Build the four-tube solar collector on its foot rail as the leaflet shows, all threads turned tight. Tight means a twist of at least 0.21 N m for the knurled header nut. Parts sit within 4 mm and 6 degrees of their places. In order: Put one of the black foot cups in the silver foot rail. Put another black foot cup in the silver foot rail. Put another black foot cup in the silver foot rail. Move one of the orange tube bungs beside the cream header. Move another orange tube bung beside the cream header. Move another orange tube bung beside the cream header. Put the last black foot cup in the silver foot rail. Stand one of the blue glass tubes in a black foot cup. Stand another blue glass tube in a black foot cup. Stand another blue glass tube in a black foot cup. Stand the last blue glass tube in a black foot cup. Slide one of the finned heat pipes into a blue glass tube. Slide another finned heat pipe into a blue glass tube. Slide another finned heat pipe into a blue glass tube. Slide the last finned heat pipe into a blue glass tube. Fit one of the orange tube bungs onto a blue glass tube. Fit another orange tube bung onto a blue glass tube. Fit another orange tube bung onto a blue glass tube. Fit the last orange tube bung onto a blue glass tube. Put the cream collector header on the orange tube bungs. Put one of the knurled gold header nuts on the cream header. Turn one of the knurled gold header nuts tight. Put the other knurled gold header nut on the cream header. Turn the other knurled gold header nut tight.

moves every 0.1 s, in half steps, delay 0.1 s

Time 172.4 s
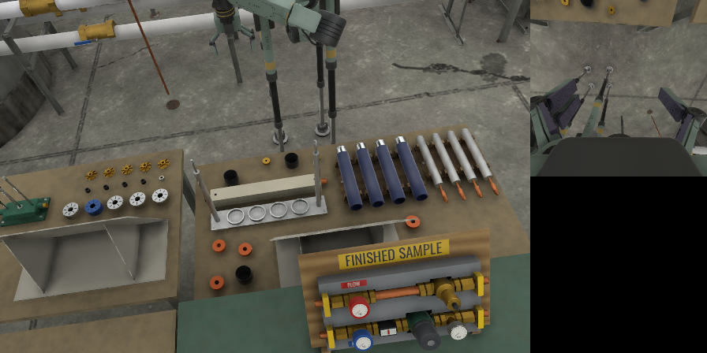C552 R436728562500600500401500486120e517698536

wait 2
R499502504504498501500
R498506512508496501500
R499510520514494502500
R497512528520490503500
R496510536526488502500
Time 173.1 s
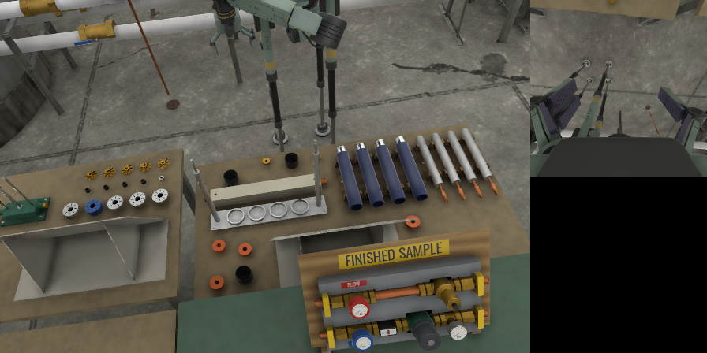C552 R436729565499600507402500482120e517700536

R495510544532484503500
R495508552536480502500
R496504560543476499500
R497496566549474498500
R496488572558472496500
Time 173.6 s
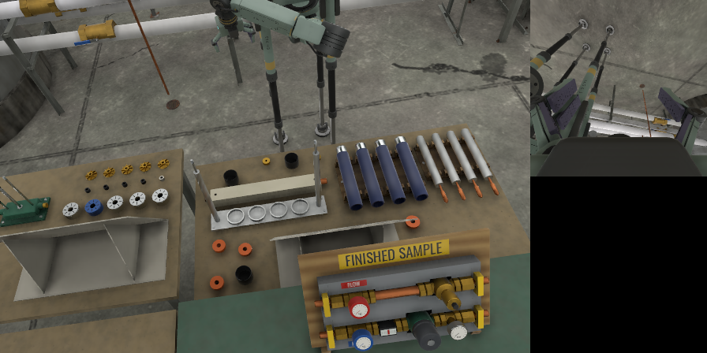C552 R435731578494593537406507466120e519706533

R498476573564468491500
R496460572570466483500
R495444568575464478500e516558487
R496428562582464469500e517570485
R496414546587466464500e518572489
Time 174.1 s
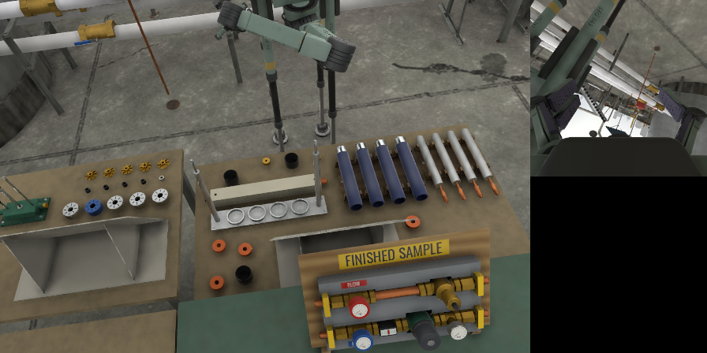C552 R434721597485558580423544454120e524718529

R493400529593468455500e518576491
R490394509596474447500e517582493
R489388484604480439500e517586497
R483392457607488433500e516586499
R479402432610498427500e515588505
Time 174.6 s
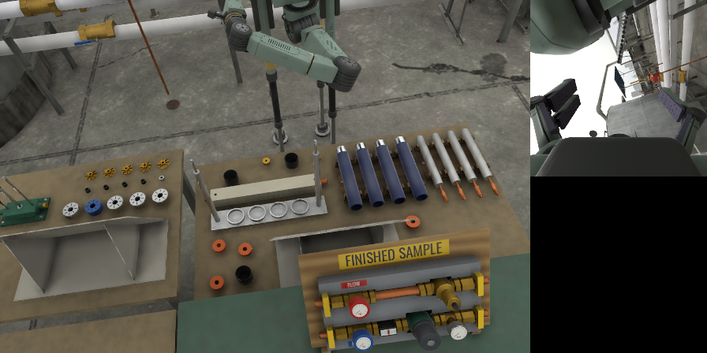C552 R431695600473487596465594503120e528737527

R473418408612508424500e515592509
R468440391615518422500e514594513
R456468377621526419500e511596518
R434508375615526420500e507590519
R411550394594514427500
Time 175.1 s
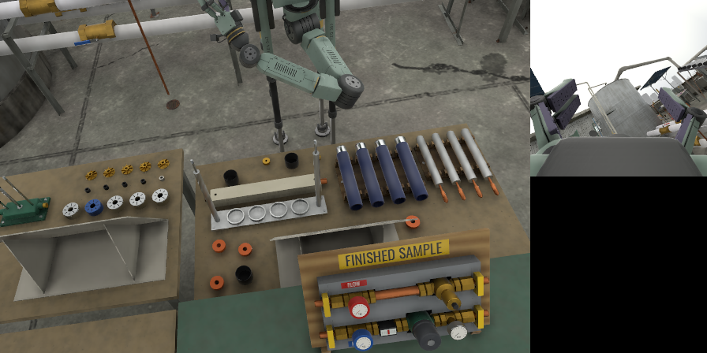C552 R422679574451432555531545584120e532759530

R392586417563494430500
R388612444527476436500
R392632457501466435500
R404646466485468435500e491496494
R422660469477470431500e489488494
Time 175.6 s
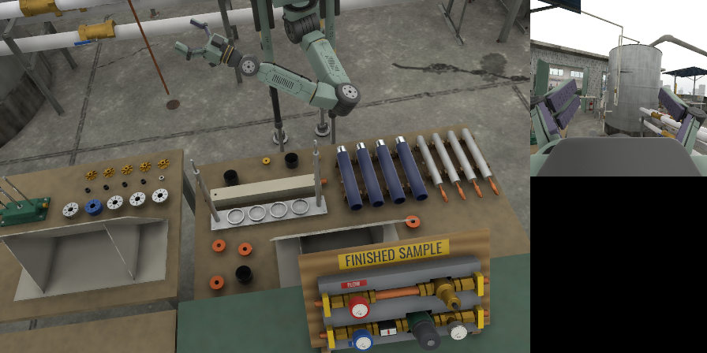C552 R395705556412458521526492596120e530770532

R443666476473476433500e489492494
R463672478473482431500e491488492
R485670481478488427500e491486490
R508670479491488423500e490482490
R527664470511480423500e488474490
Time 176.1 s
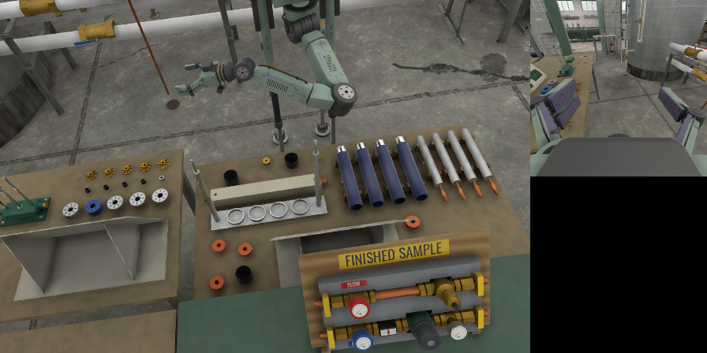C552 R384749550402520508508503600120e528769531

R544648459531464426500
R554620454541452436500
R558596455542446446500e494460489
R558576455536442455500e496460489
R560564455531440461500e493462491
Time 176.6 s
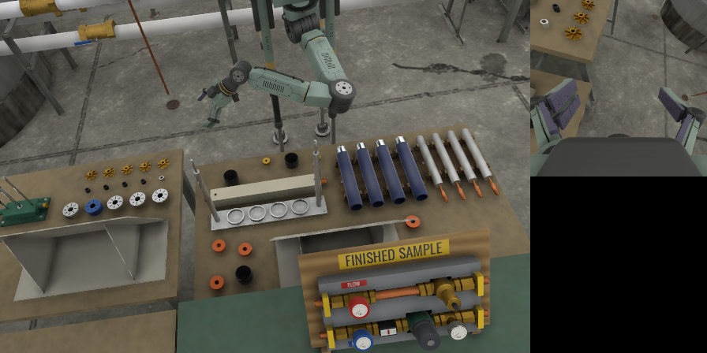C552 R397782540429570492468477592120e526763529

R562552460526440466500e493468493
R563546462522440467500e497470491
R563538464517442470500e493472493
R563530466513444474500e493476495
R562522468508446477500e499472496
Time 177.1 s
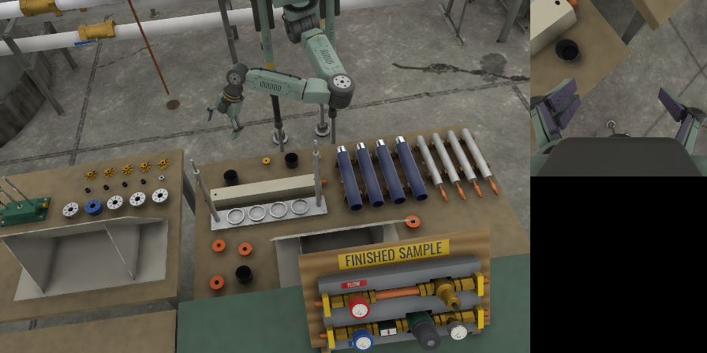C552 R413794530460589479420477555120e526755527

R557518473505450481500
R555514475503452482500
R551510476501456484500
R548506480498458486500
R541502483498464487500
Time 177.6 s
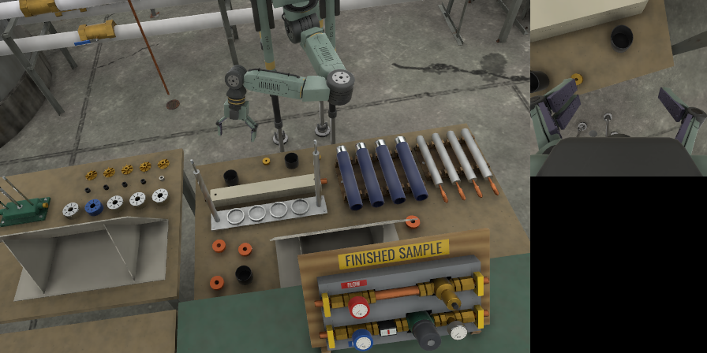C552 R428798523486595471402490515120e525750526

R537500486498470489500e492480499
R531500487497474491500
R526500490497478493500
R519500493497484493500
R513498494497488495500
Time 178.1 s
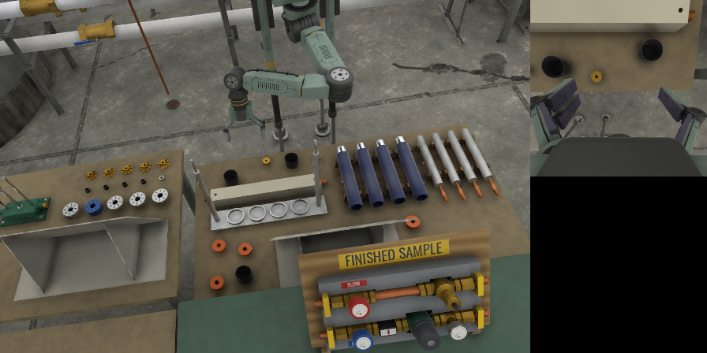C552 R437798519502594467401498490120e525747526

R509498497
hold
hold
hold
B500501498
B500504490
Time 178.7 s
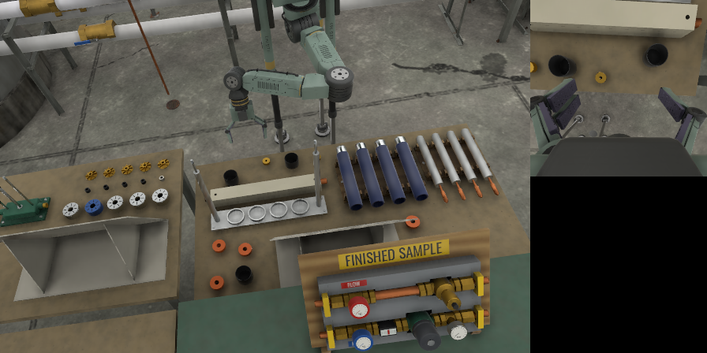C552 R438798519504594466401500486120e525746526

R500500500500498500500 B500506483
B500506484
hold
hold
hold
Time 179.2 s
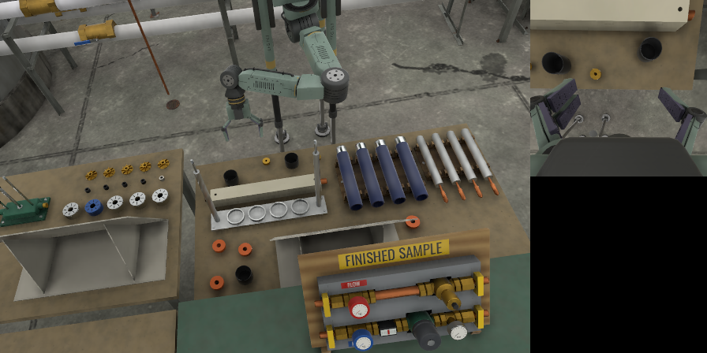C552 R434798521503594466401500489120e521746525

hold
hold
R483510478500500500460e486474496
R464524453500500500460e473470492
R450534435500500500460e461488489
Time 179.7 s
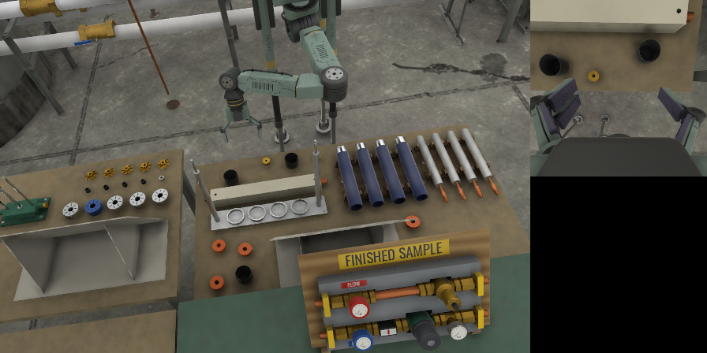C552 R432799518504594466401500489118e520745525

R445540428500500500460
R445542428500500500462
R450538435
R462530449
R473522462
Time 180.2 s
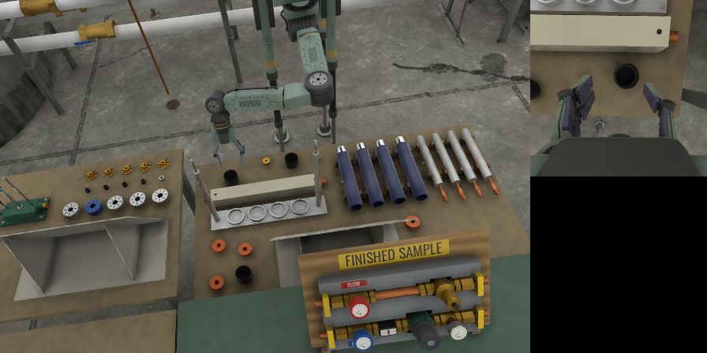C552 R419809501504594467401501489076e508746522

R484512480
hold
R498500498
hold
hold
hold
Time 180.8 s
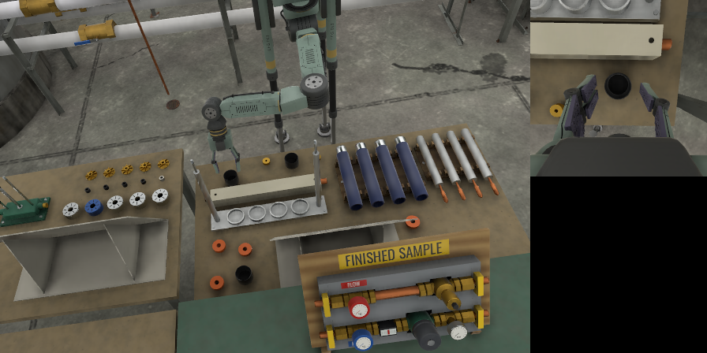C552 R416812497504594466401500489070e504748522

hold
hold
R500504500
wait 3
R499520504500502500500e498502502
R499538506e500510500
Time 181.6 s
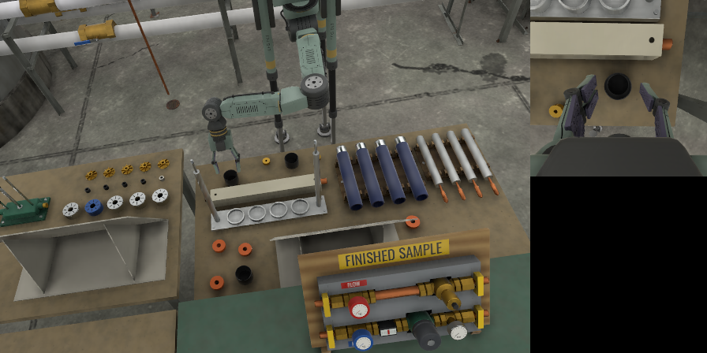C552 R416812497504594466401500489070e504749522

R499546506
R499542504
R500532500
R500526500
R500516500
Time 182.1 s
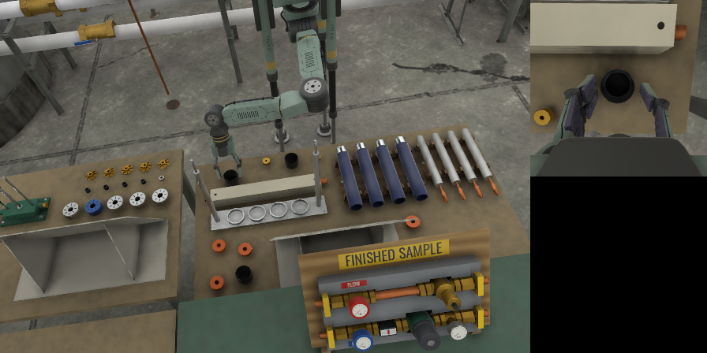C552 R416822498504594466401500490070e504753522

hold
hold
R500498500500500500474
hold
R500500500
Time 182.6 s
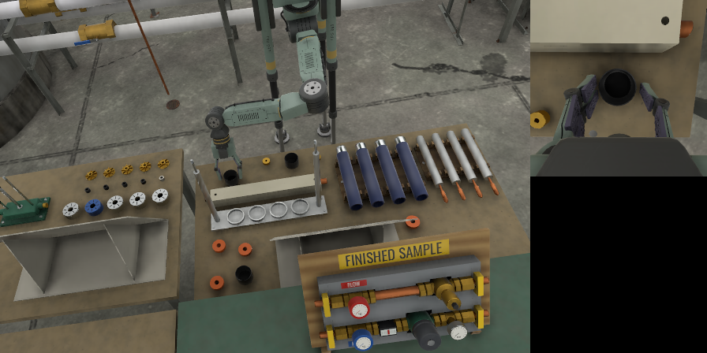C552 R416824498504594466401500490067e504754522

hold
hold
hold
hold
hold
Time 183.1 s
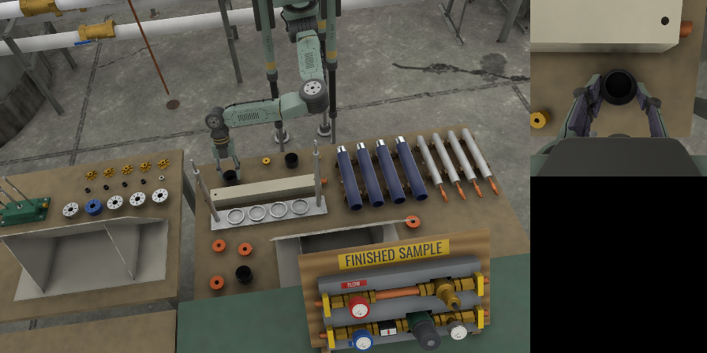C552 R416824498504594466401500490053e504754522

hold
hold
R501474496
R502442488
R506430469502500500500
